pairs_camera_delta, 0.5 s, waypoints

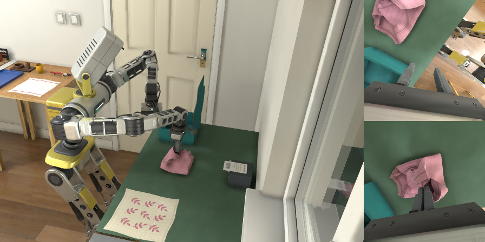R -19 143 1758, -5 86 51, -28 48 -83, 3. L -163 17 1841, -5 86 51, -99 2 -12, 50. Base. Camera 1124, 5 -86 -51

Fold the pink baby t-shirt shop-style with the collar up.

R: position x=+5 y=-1 z=+20 grip=-3 | base forward=+0 left=+0 turn_left=+0.0
